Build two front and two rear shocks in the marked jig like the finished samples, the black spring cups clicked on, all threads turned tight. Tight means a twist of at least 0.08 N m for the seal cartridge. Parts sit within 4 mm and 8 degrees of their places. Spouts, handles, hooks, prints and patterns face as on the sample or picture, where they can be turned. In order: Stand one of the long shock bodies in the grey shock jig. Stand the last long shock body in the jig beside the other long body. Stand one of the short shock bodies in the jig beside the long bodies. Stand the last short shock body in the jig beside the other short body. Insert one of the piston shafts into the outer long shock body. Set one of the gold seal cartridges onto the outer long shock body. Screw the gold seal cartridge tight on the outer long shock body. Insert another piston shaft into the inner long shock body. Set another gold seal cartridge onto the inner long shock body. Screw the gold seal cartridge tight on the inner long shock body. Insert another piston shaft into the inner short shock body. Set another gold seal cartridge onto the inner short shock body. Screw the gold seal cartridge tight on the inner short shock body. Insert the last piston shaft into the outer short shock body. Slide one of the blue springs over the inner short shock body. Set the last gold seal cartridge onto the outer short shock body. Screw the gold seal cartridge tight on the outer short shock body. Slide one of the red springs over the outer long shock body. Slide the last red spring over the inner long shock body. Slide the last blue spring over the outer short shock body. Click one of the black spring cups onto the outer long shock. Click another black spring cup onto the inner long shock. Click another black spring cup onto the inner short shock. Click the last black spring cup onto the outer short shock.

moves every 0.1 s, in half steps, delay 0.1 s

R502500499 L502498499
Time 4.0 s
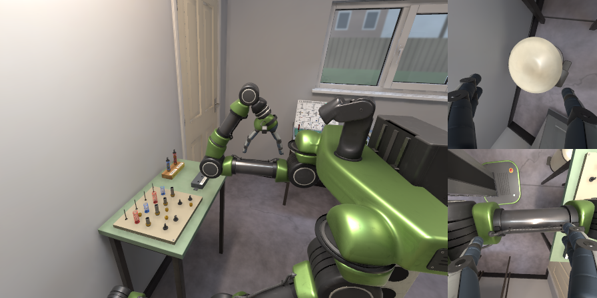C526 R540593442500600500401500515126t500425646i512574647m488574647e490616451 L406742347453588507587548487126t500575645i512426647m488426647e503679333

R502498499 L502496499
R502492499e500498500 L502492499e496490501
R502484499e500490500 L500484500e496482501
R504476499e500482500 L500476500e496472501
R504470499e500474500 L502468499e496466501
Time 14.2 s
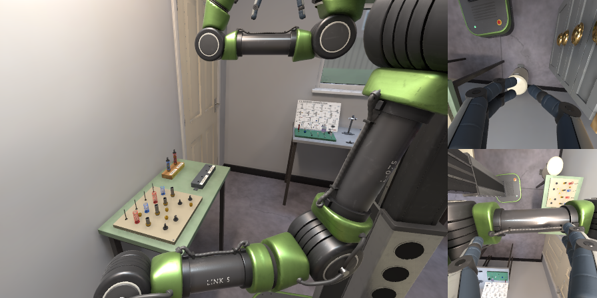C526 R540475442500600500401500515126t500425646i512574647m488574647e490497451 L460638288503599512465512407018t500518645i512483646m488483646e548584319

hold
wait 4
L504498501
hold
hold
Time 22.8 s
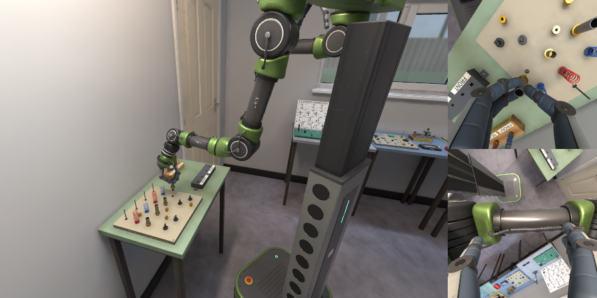C526 R599475527500600500437500578126t500425646i512574647m488574647e568497568 L435652470509599505410511458005t500511644i512489646m488489646e521584433

L565486611
L567492612
L567496610
L567498610502498499500
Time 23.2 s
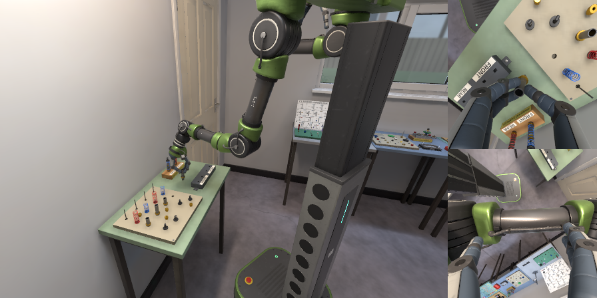C526 R599475527500600500437500578126t500425646i512574647m488574647e568497568 L447647491510599504410511457005t500511644i512489646m488489646e521583438

L567498610
L567500610
L565500611
L565504611
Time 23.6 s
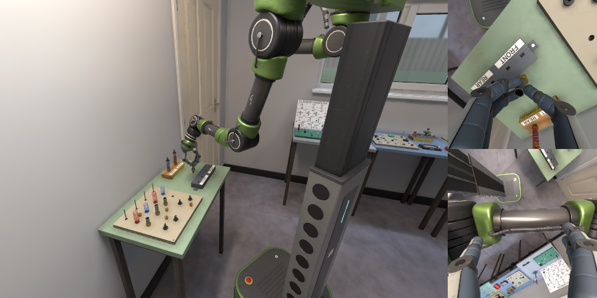C526 R599475527500600500437500578126t500425646i512574647m488574647e568497568 L457647508510599505411511456005t500511644i512489646m488489646e520581446

L564504609502498499500
L565508606
L558510596
L550512581
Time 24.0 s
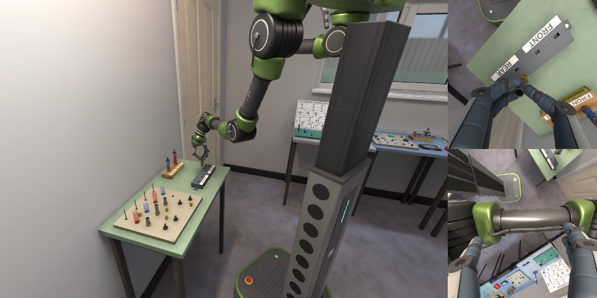C526 R599475527500600500437500578126t500425646i512574647m488574647e568497568 L469649530510599505411511456005t500511644i512489646m488489646e519577459

L538512560
L525512539
L514508519t500495498i500507497
L506504507
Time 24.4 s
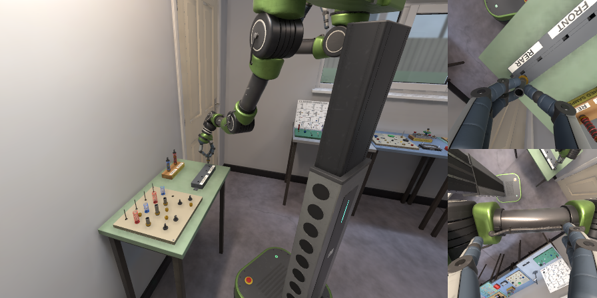C526 R599475528500600500437500578126t500425646i512574647m488574647e568497568 L476651542510599505411511456005t500511644i512489646m488489646e518572469

hold
hold
hold
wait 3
L499500496
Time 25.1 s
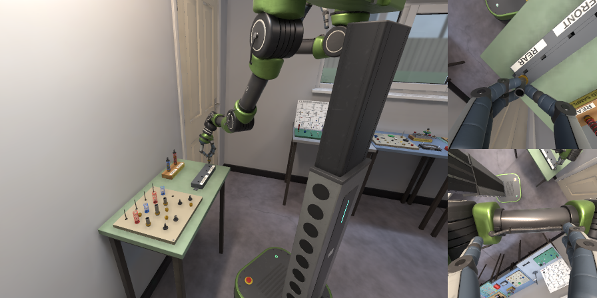C526 R599475527500600500437500578126t500425646i512574647m488574647e568497568 L477652543510599505411511456005t500511645i512489646m488490646e518571470

hold
hold
L499498496500498500500
hold
hold
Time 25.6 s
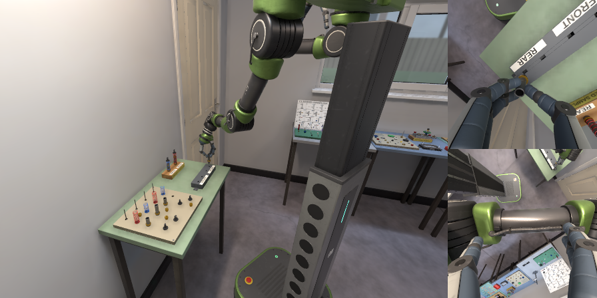C526 R599475527500600500437500578126t500425646i512574647m488574647e568497568 L477652543510599505411511455005t500511645i512489646m488490646e518571470

L501498498
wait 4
L502504493
L504508491502500501500
L505514488
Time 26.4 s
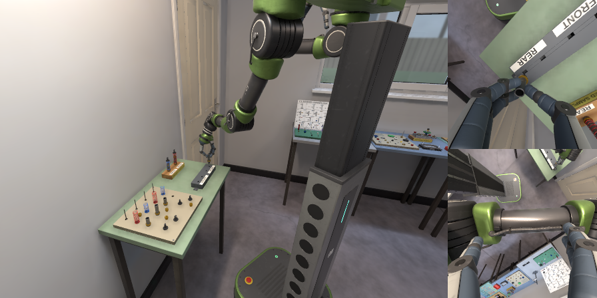C526 R599475527500600500437500578126t500425646i512574647m488574647e568497568 L477653543510599505411511455005t500511645i512489646m488490646e518571470

L506514490502500501500
L504514493502500501500
L503514495
L501514496
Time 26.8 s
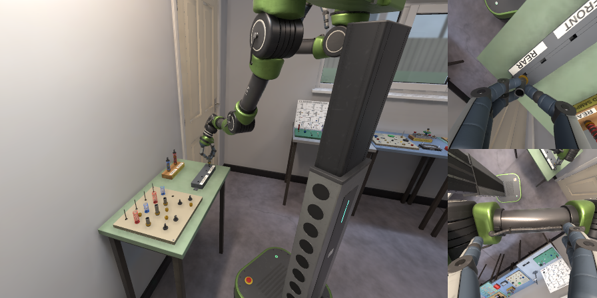C526 R599475527500600500437500578126t500425646i512574647m488574647e568497568 L477655542509599507411511455005t500511645i512489646m488490646e519572469

L501512498
L499512498
L499514498
L501514498
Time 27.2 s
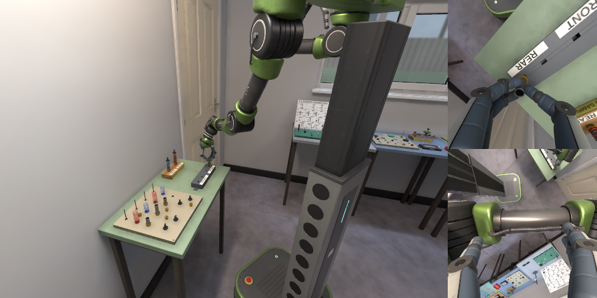C526 R599475527500600500437500578126t500425646i512574647m488574647e568497568 L478658541509599507411511455005t500511645i512489646m488490646e519572469

L501512498i500506498m500506497
hold
hold
hold
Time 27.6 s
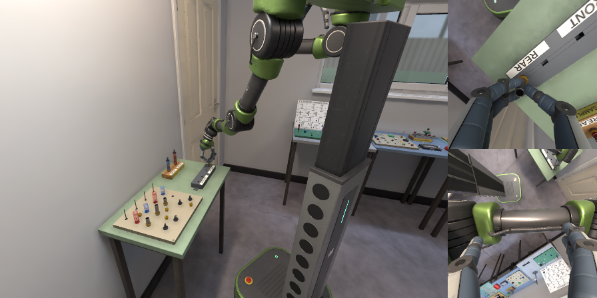C526 R599475527500600500437500578126t500425646i512574647m488574647e568497568 L478660542509599507411511455005t500511645i512489646m488490646e518571470

hold
Lt500497499i500503499m500503499
L501500498t500499500i500501500m500500501
Lt500501500i500498500m500498500
Lt500503500i500497500m500497500
L501490496t500504500i500496500m500497500
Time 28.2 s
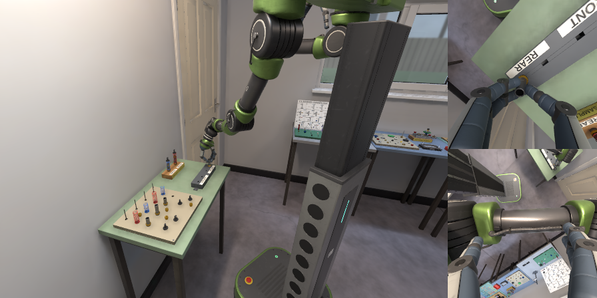C526 R599475527500600500437500578126t500425646i512574647m488574647e568497568 L478660542509599507411511455007t500513645i512488646m488488646e518571471

L499478496i500497500m500497500
L499456498
L499430498t500501500i500498500m500498500
L492422479t500501500m500498500
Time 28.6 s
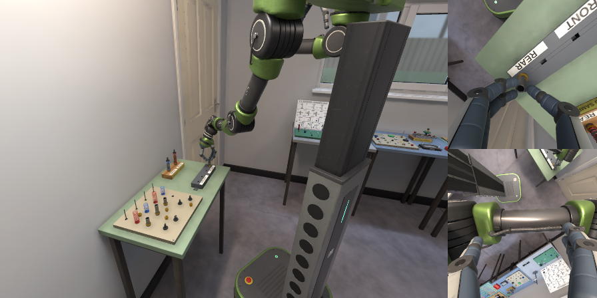C526 R599475527500600500437500578126t500425646i512574647m488574647e568497568 L477657541509599507411511455014t500516645i512485646m488486646e519572469

L476436444t500501500
L458460410t500501500
L446480389500502500500t500501500i500499500
L441492381
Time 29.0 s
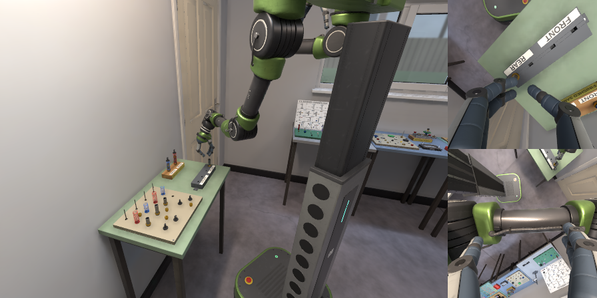C526 R599475528500600499437500578126t500425646i512574647m488574647e568497568 L474646534509599507411511455016t500517645i512484646m488484646e520577460

L439498382498502501500
L440500384
L442500383
L442502383
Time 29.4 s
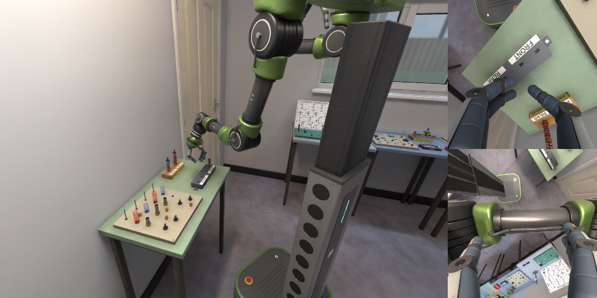C526 R599475527500600500437500578126t500425646i512574647m488574647e568497568 L463645514509599507411511456017t500518645i512483646m488484646e522582446

L442502383498502501500
L442504383
L443506381
L443508381
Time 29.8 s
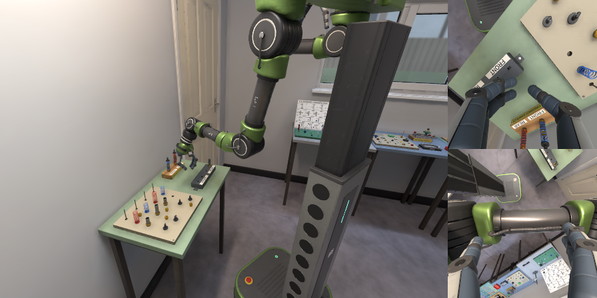C526 R599475527500600500437500578126t500425646i512574647m488574647e568497568 L452646491510599506410511457017t500518645i512483646m488484646e524584436

L442506383
L442508385
L442508383498502501500
L442512383
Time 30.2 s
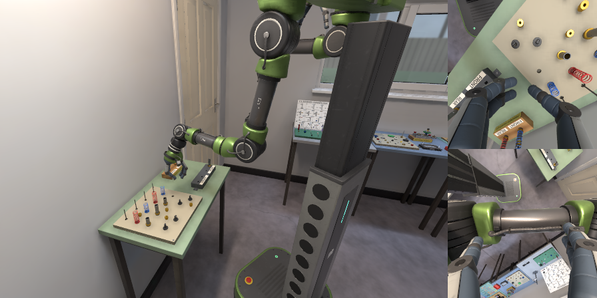C526 R599475527500600500437500578126t500425646i512574647m488574647e568497568 L443647474510599506410511457017t500518645i512483646m488484646e526585430

L444514383
L445514387
L446516389
L451520400
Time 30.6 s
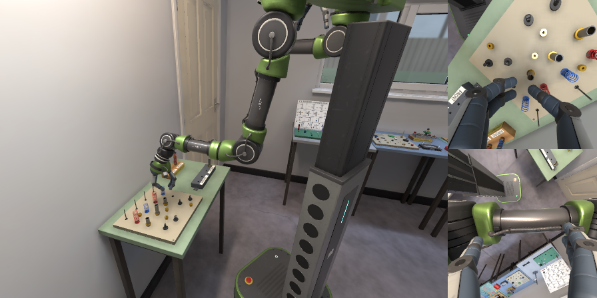C526 R599475527500600500437500578126t500425646i512574647m488574647e568497568 L432650451510599506410512458017t500518645i512483646m488484646e524585428

L457522414498502501500
L469522436
L480518460
L492514479
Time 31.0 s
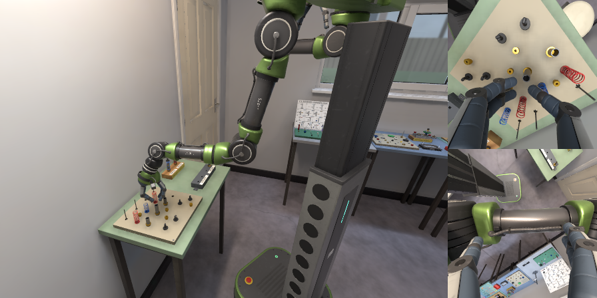C526 R598475527500600500437500578126t500425646i512574647m488574647e568497568 L425654438510599505410512458017t500518645i512483646m488484646e519584426

L500508492
hold
hold
hold
hold
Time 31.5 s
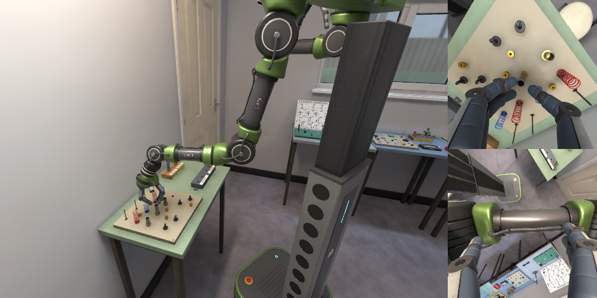C526 R599475527500600500437500578126t500425646i512574647m488574647e568497568 L423656435510599505410511458017t500518645i512483646m488484646e518584426

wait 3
L501500498
L504510499
L506522498500498500500
L506532498
L504536499t500497500i500503500m500503500
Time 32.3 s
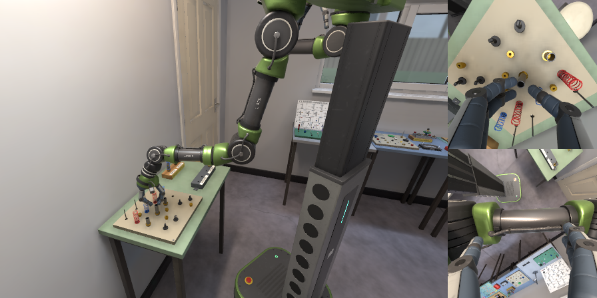C526 R599475527500600500437500578126t500425646i512574647m488574647e568497568 L424657435510599505410511458017t500518645i512483646m488484646e518584426

L502528499t500496500i500504500m500504500
L502516499t500496500i500504500m500504500
Lt500496500i500505500m500504500
Lt500496500i500505500m500504500
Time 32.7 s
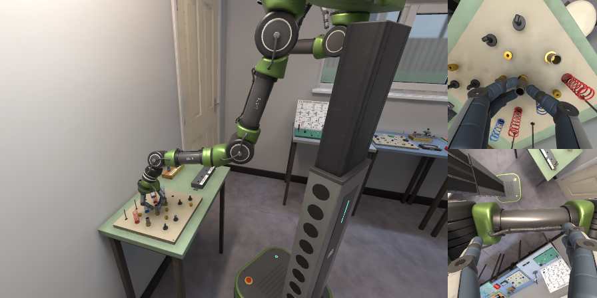C526 R598475527500600500437500578126t500425646i512574647m488574647e568497568 L424663435510599505410511458011t500515645i512486646m488487646e517583426

Lt500496500i500505500m500504500
Lt500498499i500501499m500501499
L502500499t500496498i500503498m500503498
L502498499t500493496i500505497m500505497
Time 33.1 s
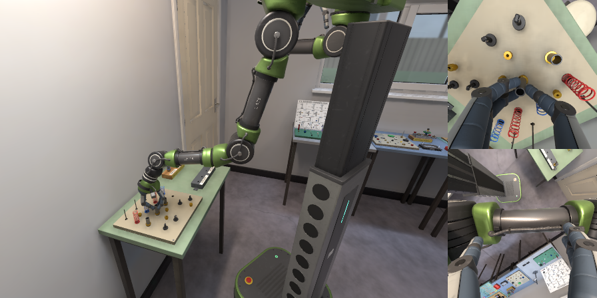C526 R599475527500600500437500578126t500425646i512574647m488574647e568497568 L424663435510599505410511458007t500513646i512488647m488488647e517583426

L502488499m500506498
L502470499t500493497i500506498
L502444499
L502420501
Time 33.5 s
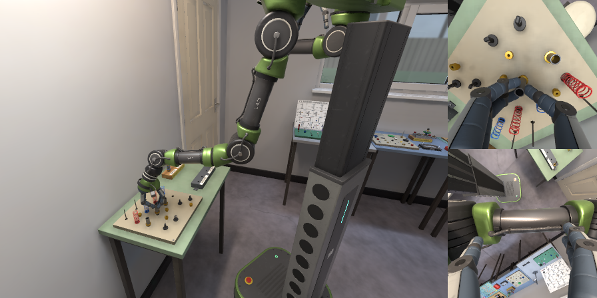C526 R598475527500600500437500578126t500425646i512574647m488574647e568497568 L424660435510599505410511458005t500511644i512489646m488489646e517583426

L514414521
L528424548
L545448579
L553470599
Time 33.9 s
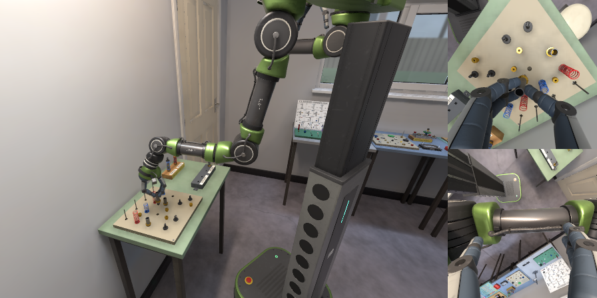C526 R599475527500600500437500578126t500425646i512574647m488574647e568497568 L426647440510599505410511458005t500511644i512489646m488489646e521584426

L561488612500498500500
L562494615
L562498615
L564500615
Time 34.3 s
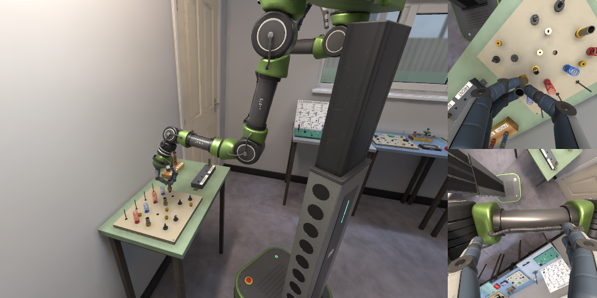C526 R599475527500600500437500578126t500425646i512574647m488574647e568497568 L435644457509599504410510457005t500511644i512489646m488489646e525585428

L564502615
L562502615
L562504615500498500500
L562504615
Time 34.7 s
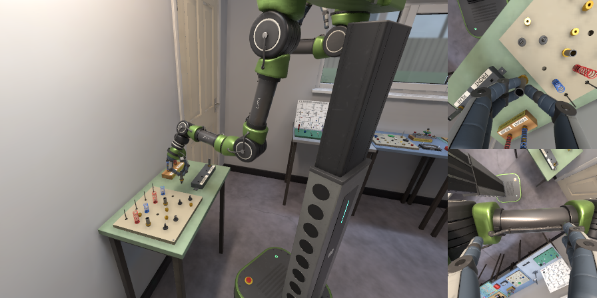C526 R599475527500600500437500578126t500425646i512574647m488574647e568497568 L447645480509599504410510457005t500511644i512489646m488489646e526585431

L562506615
L562506615
L562508615
L561508614501498498500
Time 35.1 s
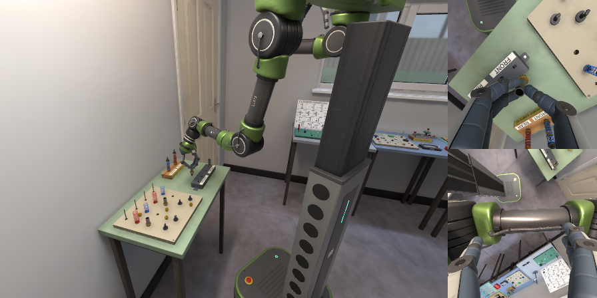C526 R599475527500600500437500578126t500425646i512574647m488574647e568497568 L458646500509600504411510456005t500511644i512489646m488489646e524583438

L561512612
L560514608502498499500
L552516595
L543518577
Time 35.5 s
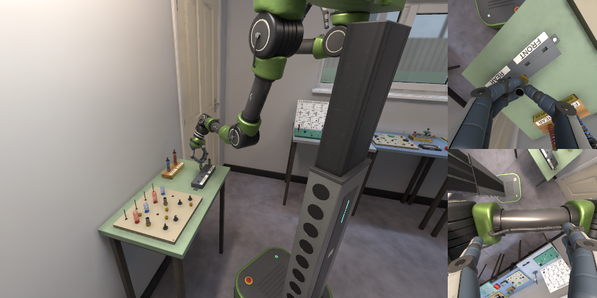C526 R599475527500600500437500578126t500425646i512574647m488574647e568497568 L468649520509599504411510455005t500511644i512489646m488489646e521580450

L529518552
L519516530
L510510514
Lt500495499m500506498
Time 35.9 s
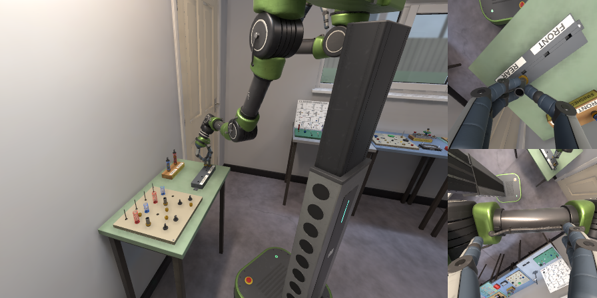C526 R599475528500600500437500578126t500425646i512574647m488574647e568497568 L473652529509599504411510455005t500511644i512489646m488489646e520577458

hold
hold
Lt500493498i500506498
hold
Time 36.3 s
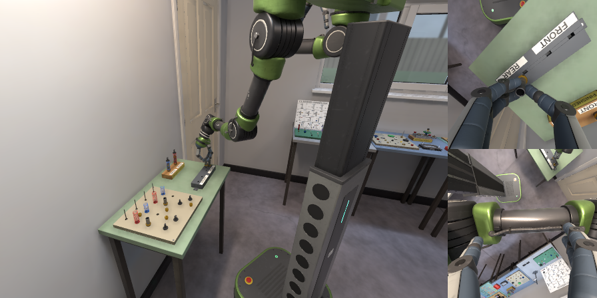C526 R599475527500600500437500578126t500425646i512574647m488574647e568497568 L473652530509599505411510455005t500512645i512490646m488490646e520577459

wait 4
L502502493499500502500
L504508491497500505500
L505512488498500507500
L504512491
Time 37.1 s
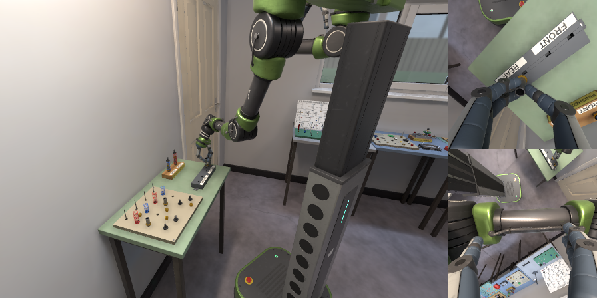C526 R599475527500600500437500578126t500425646i512574647m488574647e568497568 L473653530509600504411510455005t500511645i512489646m488490646e521577459

L502512493499498504500
L503512495
L501512496
L501512498500500500500
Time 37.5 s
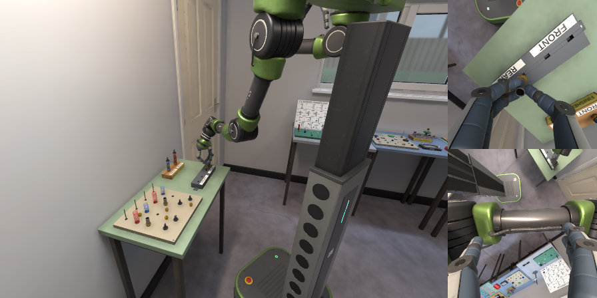C526 R599475527500600500437500578126t500425646i512574647m488574647e568497568 L473655529505600503411506454005t500511645i512489646m488490646e521577458

L499514498
L499514498
L501514498
L501512498
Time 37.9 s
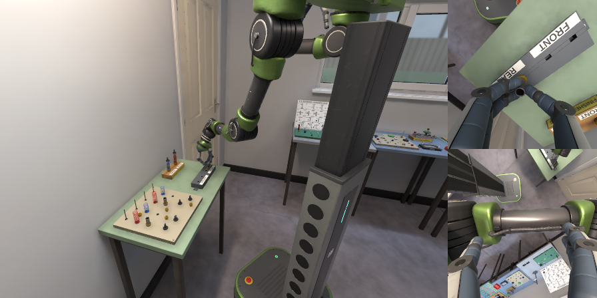C526 R599475527500600500437500578126t500425646i512574647m488574647e568497568 L473658528505600503411506454005t500511645i512489646m488490646e521577459

hold
hold
hold
Lt500494497i500505498m500504498
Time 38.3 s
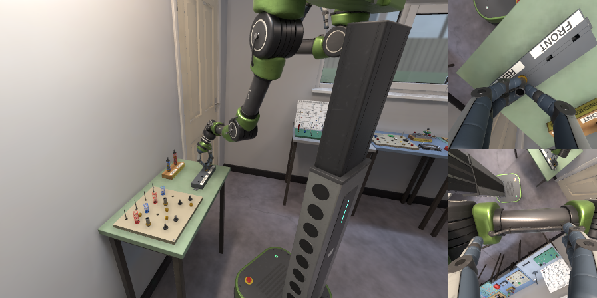C526 R599475527500600500437500578126t500425646i512574647m488574647e568497568 L473660528505600503411506454005t500511645i512489646m488490646e521577459

L499500498t500498499i500502499m500501499
Lt500501500i500499500m500499500
Lt500502500i500498500m500498500
L501496498t500503500i500497500m500497500
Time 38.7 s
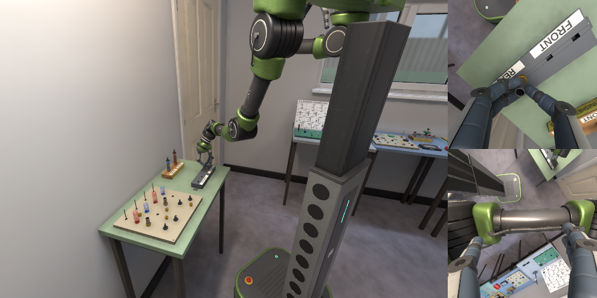C526 R599475527500600500437500578126t500425646i512574647m488574647e568497568 L473660528505600503411506454007t500513645i512488646m488489646e521577460

L501484498t500504500i500496500m500496500
L501468498t500505500i500495500m500495500
L501438498t500503500i500497500
L497418490
